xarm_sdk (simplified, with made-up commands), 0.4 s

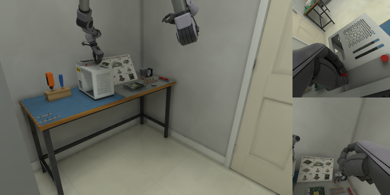R 419 -140 1331, 13 60 -79, 75 46 47, 0, tips 33 78 95, 26 110 121, 5 40 64, -11 38 58, -27 36 55. L 420 470 1025, 9 15 -98, 29 94 17, 6, tips 15 -34 125, 21 -56 125, 5 -53 124, -12 -43 56, -28 -40 50. Base. Camera -925 -478 1353, 87 31 -38, 34 -94 1
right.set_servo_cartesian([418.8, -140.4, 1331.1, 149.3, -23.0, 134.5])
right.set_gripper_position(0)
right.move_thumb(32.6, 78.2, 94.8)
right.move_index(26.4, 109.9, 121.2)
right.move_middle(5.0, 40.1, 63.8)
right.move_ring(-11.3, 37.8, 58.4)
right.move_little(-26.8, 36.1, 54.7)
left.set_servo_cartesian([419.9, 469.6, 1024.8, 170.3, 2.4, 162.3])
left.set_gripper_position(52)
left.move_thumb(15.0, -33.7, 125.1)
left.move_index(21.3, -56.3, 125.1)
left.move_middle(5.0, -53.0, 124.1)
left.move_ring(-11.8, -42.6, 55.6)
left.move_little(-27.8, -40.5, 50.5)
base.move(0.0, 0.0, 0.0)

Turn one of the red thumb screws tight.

right.set_servo_cartesian([418.4, -140.7, 1331.0, 149.4, -23.0, 134.5])
right.move_thumb(32.8, 78.2, 94.8)
right.move_index(26.0, 110.0, 121.1)
right.move_middle(5.0, 40.2, 64.0)
right.move_ring(-11.1, 37.9, 58.3)
right.move_little(-26.6, 35.4, 55.3)
left.set_servo_cartesian([417.7, 469.2, 1024.6, 170.1, 1.9, 162.5])
left.set_gripper_position(78)
left.move_thumb(15.1, -31.8, 124.9)
left.move_index(21.3, -58.3, 125.4)
left.move_middle(5.0, -54.0, 124.2)
left.move_ring(-11.5, -41.7, 56.3)
left.move_little(-27.6, -40.6, 50.4)
base.move(0.0, -0.1, 0.0)
